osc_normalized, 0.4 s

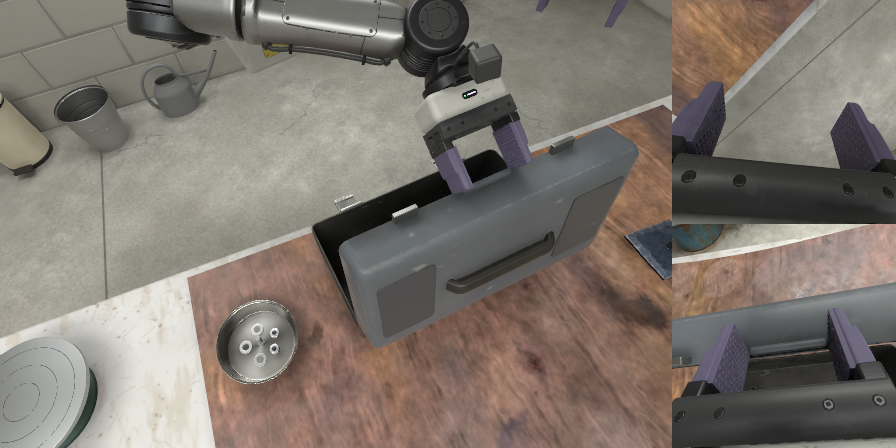R 725 -46 360, 86 -9 -51, -10 -99 0, 70. L 547 294 354, 8 -15 -99, -89 -45 0, 94. Camera 910 -322 732, -50 19 -84, 50 86 -10

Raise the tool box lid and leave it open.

[0.419, -0.046, -0.005, 0.000, 0.000, 0.000, -0.30, 0.000, 0.000, 0.000, 0.000, 0.000, 0.000, -1.00]
